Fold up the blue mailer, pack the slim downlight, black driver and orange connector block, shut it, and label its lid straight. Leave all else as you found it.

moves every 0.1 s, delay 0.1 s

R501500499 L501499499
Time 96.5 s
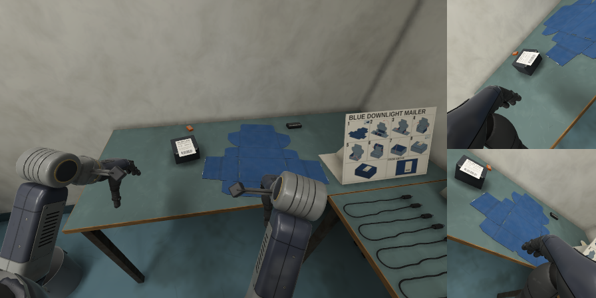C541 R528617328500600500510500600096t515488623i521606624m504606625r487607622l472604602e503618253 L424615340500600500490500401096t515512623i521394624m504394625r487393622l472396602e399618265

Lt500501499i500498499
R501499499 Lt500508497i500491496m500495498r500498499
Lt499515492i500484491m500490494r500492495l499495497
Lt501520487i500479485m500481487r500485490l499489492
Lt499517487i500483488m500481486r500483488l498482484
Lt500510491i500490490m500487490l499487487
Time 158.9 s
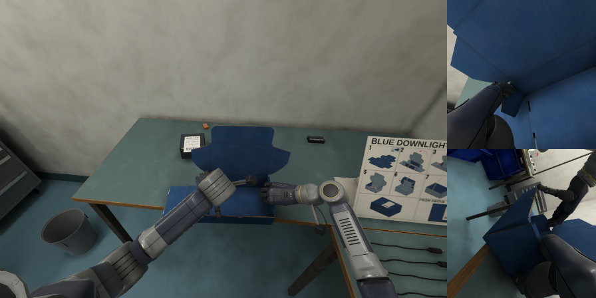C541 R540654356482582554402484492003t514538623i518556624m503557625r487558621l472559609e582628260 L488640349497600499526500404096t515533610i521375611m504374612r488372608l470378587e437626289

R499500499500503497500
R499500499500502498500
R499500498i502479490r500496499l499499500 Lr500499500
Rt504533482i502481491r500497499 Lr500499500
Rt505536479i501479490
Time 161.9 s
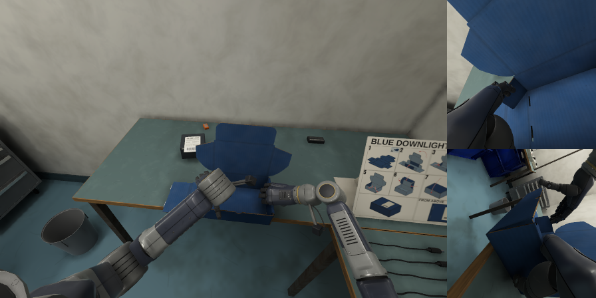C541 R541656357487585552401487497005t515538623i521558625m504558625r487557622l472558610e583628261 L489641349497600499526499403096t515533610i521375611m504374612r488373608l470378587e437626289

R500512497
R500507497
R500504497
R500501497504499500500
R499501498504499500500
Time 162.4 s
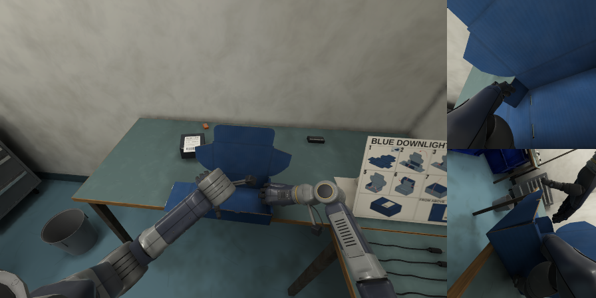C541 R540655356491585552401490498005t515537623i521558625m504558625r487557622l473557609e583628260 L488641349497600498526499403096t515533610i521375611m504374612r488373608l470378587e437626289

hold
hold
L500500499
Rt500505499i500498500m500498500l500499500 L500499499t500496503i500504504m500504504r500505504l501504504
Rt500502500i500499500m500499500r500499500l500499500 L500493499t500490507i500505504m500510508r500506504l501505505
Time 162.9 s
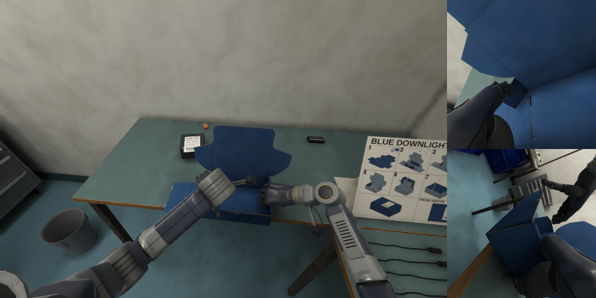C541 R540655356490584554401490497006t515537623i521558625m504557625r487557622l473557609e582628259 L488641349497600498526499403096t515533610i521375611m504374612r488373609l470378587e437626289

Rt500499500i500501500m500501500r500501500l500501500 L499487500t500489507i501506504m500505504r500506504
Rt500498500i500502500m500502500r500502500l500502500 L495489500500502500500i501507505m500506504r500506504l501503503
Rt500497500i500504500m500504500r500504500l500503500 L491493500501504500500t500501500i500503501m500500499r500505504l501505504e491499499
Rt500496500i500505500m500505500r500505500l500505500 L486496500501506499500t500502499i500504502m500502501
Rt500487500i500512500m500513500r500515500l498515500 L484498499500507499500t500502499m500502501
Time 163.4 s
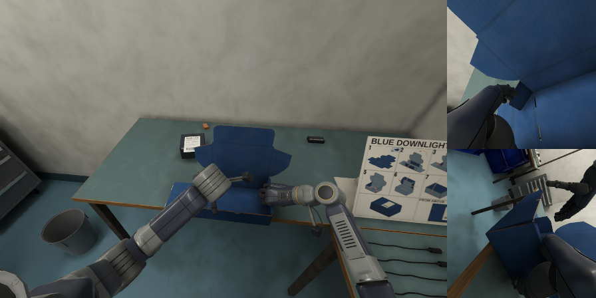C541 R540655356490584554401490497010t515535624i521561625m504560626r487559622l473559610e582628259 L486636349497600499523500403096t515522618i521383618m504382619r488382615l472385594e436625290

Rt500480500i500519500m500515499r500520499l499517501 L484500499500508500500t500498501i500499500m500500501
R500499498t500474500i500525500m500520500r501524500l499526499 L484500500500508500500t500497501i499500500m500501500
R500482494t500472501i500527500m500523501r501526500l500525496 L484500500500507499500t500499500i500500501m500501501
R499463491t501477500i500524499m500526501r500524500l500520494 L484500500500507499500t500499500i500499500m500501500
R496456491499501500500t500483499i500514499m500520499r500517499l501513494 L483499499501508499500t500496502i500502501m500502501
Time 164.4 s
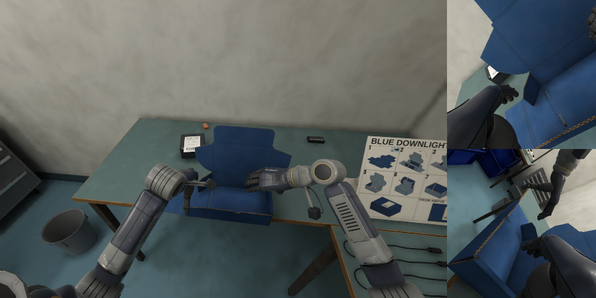C541 R532636353495593536401492508096t515490624i521604625m504604625r488605622l472603603e587622270 L468636350500600500493500400096t515521618i521385618m504385620r488384616l472387596e426630275

R469497506478511499500 L494509499
R471499505479510499500 L498514498500501500500
R479512504485507499500 L500516499e502503490
R488528502492504500500 L500516499
R495540500497502500500 L500516499
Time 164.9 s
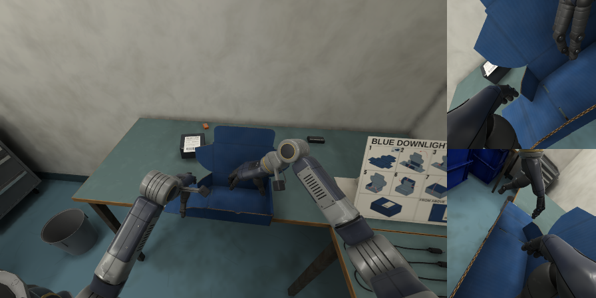C541 R518639355502600501403501526096t515489624i521604625m504604625r488605622l472603603e581611288 L466643350500600500489500401096t515522618i521385618m504384620r488384616l472387596e427633268

R500543499 L501515499
R501534498 L501515499
R500522499 L500515499
R500517499 L500509499
R500515499
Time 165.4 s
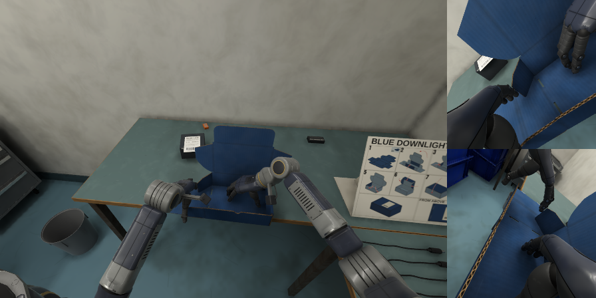C541 R517657355502600500404502527096t515489624i521604625m504604625r488605622l472603603e577617284 L466651350500600500490500401096t515522618i521385618m504384620r488384616l472387596e431635262

R501513498m500501501 L500500499
R501512498 L500500501t500496502i500503502m500504503r500504502l500503503
L499499506i500504503
Rm500502503 L499497510t500496502i500505503m500505503r500505503l500506505
Rt501501500 L500496513t500496502i500505503m500506503r500505503
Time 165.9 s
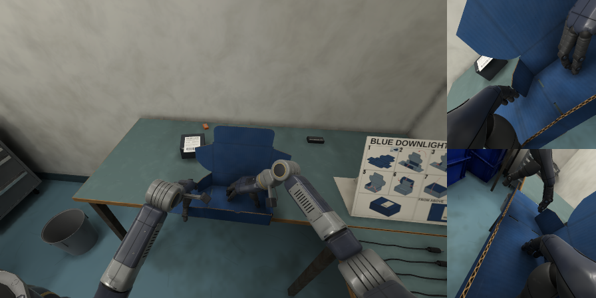C541 R517658357499600502404498527096t515489623i521604625m504603624r488605622l472603603e577618284 L466651352500600500489500401096t515518619i521388621m504388622r488387618l472390598e430635263

L501496515t500493504i500508504m500509503r500508503l500506504
L505496516t500490504i501509503m500505502r500507502l500506503
Rm499503502 L511497516t500496501m500508500r500508501l500507504
L518498513t500504498i502504500m500512500r500512500l500507504
L524499509i503504499m500512500r500512500l500504502
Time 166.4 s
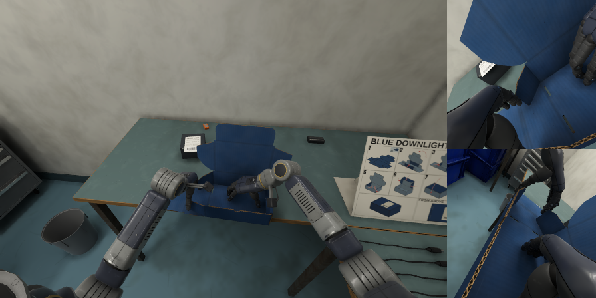C541 R517658357498600503404498528096t515489623i521604625m503603625r488605622l472603603e577619284 L467649359500600500491500400095t514510623i518405626m504396625r488397621l472399604e426631274

Rt499501500m502504502 L526502504i503506499m500512500r500512500l500505502e501494517
Rm503502502 L525504500t501495501i503493499m500497500r500502500
Rt499502500m504500502 L523503493t501490503i503491500m500496500
Rt500501500m504498502 L521501489t501486505i502495500m500499500r500499500l499500500
R500512495t501501500m505496502 L519501493m500504500
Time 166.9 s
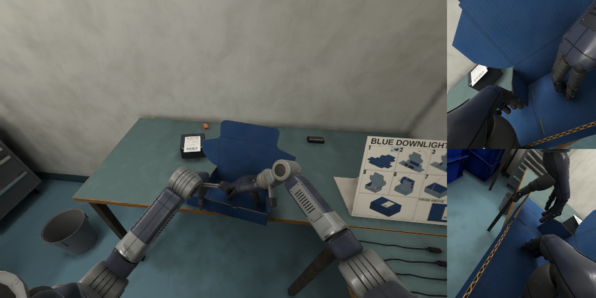C541 R517658357499600503404498528096t514490623i521604625m500610625r487605622l472603603e577619284 L479649359500600501490501400086t515510623i519413627m504405625r488408621l473409608e428629280

Rt501503501m505494502 L517501499t500493502i501498499r500498500l500496499
Rt502504501m506492502 L516500501t501493501i501500499m500504500r500506500l500503500
Rm506491502 L517500502
Rm505490502 L517501502t502495501l500504501
Rt502504501m504490502 L518500502t503497501i500497500
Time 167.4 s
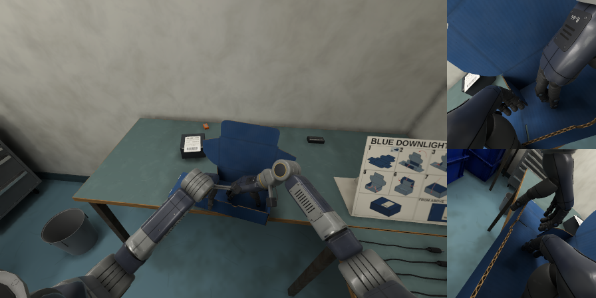C541 R517658357499600503404498528096t514490623i521604625m503610625r488605622l472603603e577618284 L487649358500600500489500401075t512504625i521416626m504411625r488413621l473412609e431629283

Rm504489502 L518500502t504497501i500495500m500498500r500498500l500497500
Rt503504501 L514500501t505497501i500492500m500494500r500492500l500493498
Rm503490502 L496500502t505498501i500489500m500490500r500488500l500489496
Rm502490502 L478501503i500491500m500491500r500489500
L470501502t504500501i500492500m500489500r500491500l499492496e488503487
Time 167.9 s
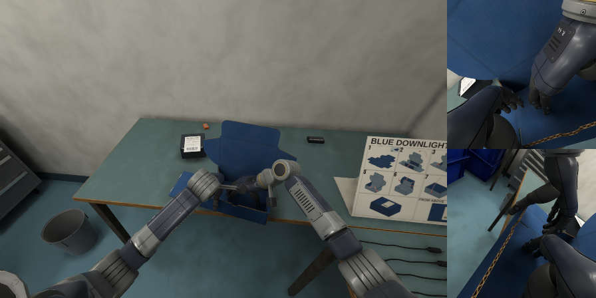C541 R517658357499600503404498528096t514491623i521604625m507606624r488605622l472603603e577618284 L491649358501600500489500401088t514508624i521405626m504405625r488405622l473404607e432628285

Rm500490503 L471500500i500493499m501491499r500494500
Rt503502500 L474500505t501501500i500497500m500496500
Rt504502500 L477500511t499501500m500501500
Rm499491503 L486500509
L494500504m500502500
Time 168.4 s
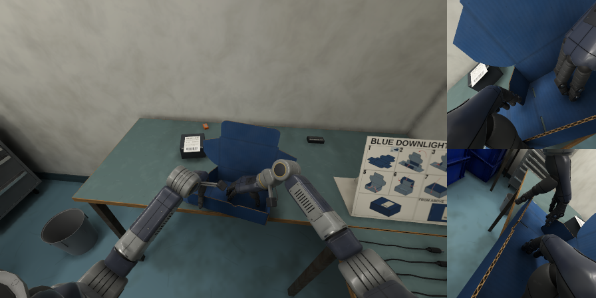C541 R517658357499600503404498527096t515491623i521604625m506604625r488605622l472603603e577618284 L477650361500600500489500401096t516508624i521398625m504396625r488397622l472401605e427629280

Rm498491503
Rt503503501 Lt499499500
hold
Rt501497500i500499500m499496501 L500500499500502500500t500495500i500501499m500504500r500504500l500505502
Rt500501501i500497501m499498501 L500500495500512500500t500488500i500509499m500512500r500512500
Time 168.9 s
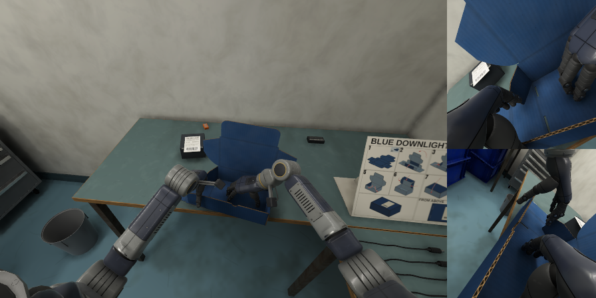C541 R516658357498600503404498527096t515491623i521604625m505603625r488605622l472603603e577618284 L476650362500600500489500401095t515508624i521399626m504398625r488397622l472401605e427629280

Rt500504501i500496501 L499500491500522500500t500492500i500508499l500505502
Rt500505501m499499501 L497499490500527500500t500495500i500507499m500505500r500505500
Rt500507502 L498499490500528500500t500496500i500496499m500501500r500502500
Rt500504502i500501500 L497500490500528500500t500491500i500499500m500503500l499498499e485495499
Rt501502501m500499501 L497500491500528500500t500497500i500502500m500501500r500504500l499500500
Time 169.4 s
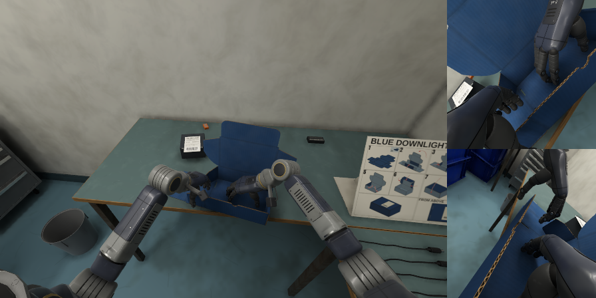C541 R517658357499600502404498527095t514492624i521601626m504604624r488605622l472603603e577618284 L475649357500600500448500415074t515497624i521407625m504408625r488408622l473410609e423629276

Ri500501500 L498500493500528500500t500494500i500507500m500502500
Rt501500500 L500500495500528500500t500501500i500505500m500503500
Ri500502499 L501500496500528500500t500498500i501500500m500501500
Rt501499500m499499501 L501500496499528500500t500502500i500501500m500502500
L501500496499528500500t500501500
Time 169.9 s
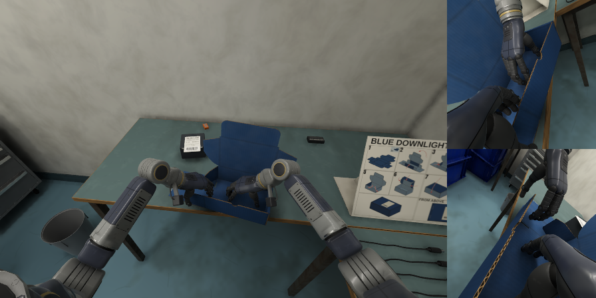C541 R517658357499600502404499527095t515492624i521601626m505604624r488605622l472603603e577618284 L475649354500600500412500453065t515492624i521411625m504412625r488412622l473412610e415624280

L501500497500527500500
Rm500500502 L502501500500524500500
L504501502500521500500
L504500503500520500500
Rt500499500 L503500503500520500500e502484521
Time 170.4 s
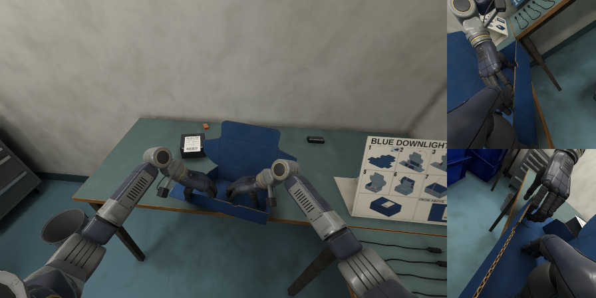C541 R517658357499600502404499527095t515492624i521600626m505604624r488605622l472603603e577618284 L476649353500600500400500498065t515493624i521413625m504412625r488412622l473412610e414617290

L503500504500520500500
L503500505500519500500t500499500r500502500l500499499
L504500506500517500500t499499500i501501500m500502500l499497499
L505500505500515500500l499497499
L505500504500512500500i501501500m500501500l499497499
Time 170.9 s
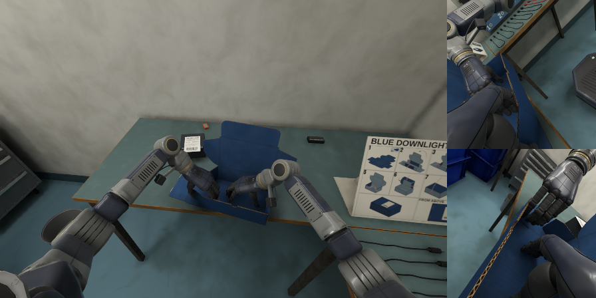C541 R516658356499600502404498527095t515492624i521600626m505604624r488605622l472603603e577618284 L477649356500600500405500533064t516492624i520414625m504413625r488413622l473413610e417609302

L503500503500507500500t498499500r500502500l500501499
L500500499501493500500t499495500i500502500m500501500
L497501495501480500500t499490500i500505500m500503500
L495500493500474500500
L496500493500473500500t499494500m500503500r499506500l499503498e487517473
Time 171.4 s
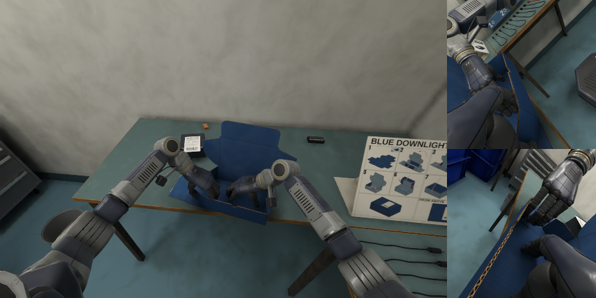C541 R516658356499600502404498527095t514492624i521600626m505604624r488605622l472603603e577618284 L477649355500600500402500522055t516487625i521418625m504416625r488415622l473417611e417610301

L498500493500473500500t500494499i500504500m500504500r499508500l499505498
L501500493500473500500t500494499i500505500m500505500r500507500
L505500494500473500500t500494499i500505499m500505499
L507500495500473500500t499498501i500505500m500506500r500505500l500504500
L509500495500473500500t499499501i500505500m500510500r500505500l500506500
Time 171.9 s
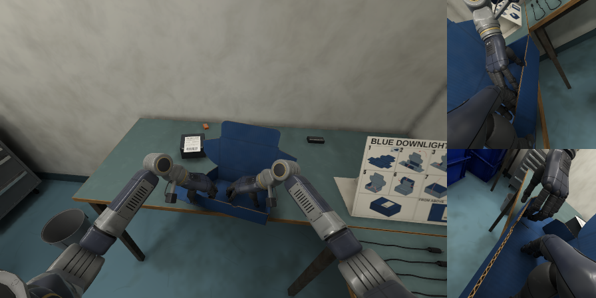C541 R517658357499600502404498527095t514492624i521600626m505604624r488605622l472603603e577618284 L478649352500600500404500470039t516478624i521424625m504422625r488423622l473422609e414620286

L510500495500473500500t500498501m500504501r500505500l500506500
L512500495501473499500t500497500i500504500m500505500r500504500e511513483
L514499496502474498500t500497499i500501500m500501500r500503500e514513484
L516498495502474498500t500493498i500504499m500503499
L516498495502473499500t500499500i500501500m500501500
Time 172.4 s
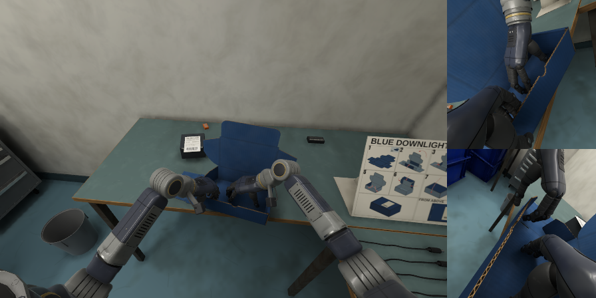C541 R517658357499600502404498527095t514492624i521600626m505604624r488605622l472603603e577618284 L484649350502600503431503427030t515475624i521430625m504430625r487430622l472429609e420628275

L515498496502473498500t500496500i500502500m500501500
L514498496502475498500t501495499i500502500m500502500
L509499498502484499500t500503500i500500501m500501500
hold
L499500500i500499500
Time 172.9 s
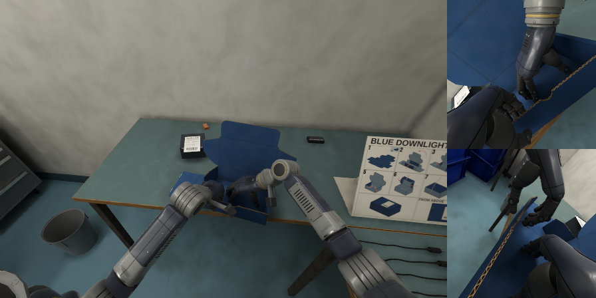C541 R516658357499600502404498527095t514492624i521600626m505604624r488605622l472603603e577618284 L491648348503600507464507407022t516470623i521432625m504432625r488431622l472429609e430633271

L499500500t500502501
R502511497
R502504497t501498500i500504499m499501501l500501500
R502497497t501497499i500505498r500501500e503494506
R501493498t501496499m500501501r500502500l500501499 L500500499
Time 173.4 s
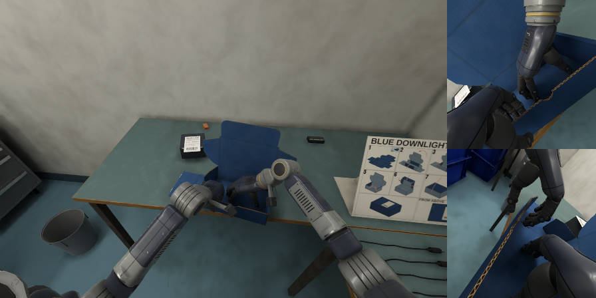C541 R517657356500600501404500527096t515492624i521602626m504605625r488605622l472603603e577618284 L491648348503600507465507407028t515475625i521431625m504432625r488431622l472429609e430633270

R500490498t500497499i500504499
R500492498
R500496499
hold
hold
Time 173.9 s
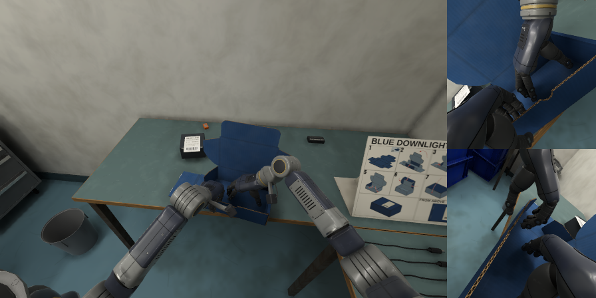C541 R517655355502600500404502527096t515488623i521604625m504606625r488607622l473601604e578616285 L491648347503600507465507407028t515475625i521431625m504432625r488431622l472429609e430633270

hold
Lt500494500i500504500m500505500r500505500l500505500
hold
Lt500494500i500504500m500505500r500505500l500505500
Lt500495500i500504500m500505500r500505500l500505500
Lt500495500i500504500m500505500r500505500l500505500
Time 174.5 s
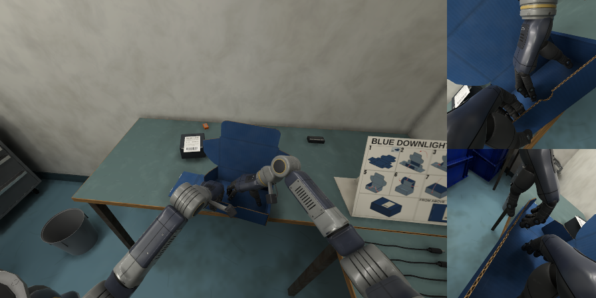C541 R517655355502600500404502527096t515488623i521604625m504606625r488607622l473601604e578616285 L491648347503600507465507407018t515469625i521435625m504437625r488436622l472434609e430633269

Lt500495500i500504500m500505500r500505500l500505500
Lt500495500i500504500m500505500r500506500l500505500
Lt500495500i500504500m500505500r500505500l500505500
Lt500495500i500505500m500505500r500506500l500505500
Lt500500499i500505500m500505500r500505500l500505500
